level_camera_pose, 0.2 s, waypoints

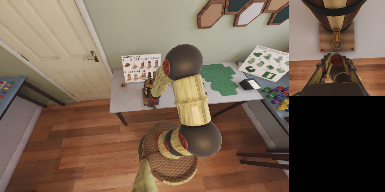R 75 874 400, -2 99 16, 100 0 10, 40. Base. Camera 942, 0 87 50, 100 0 0
R519718350498599516600500510040 B500500500

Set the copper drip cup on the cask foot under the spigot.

R519720354499599516600500510037
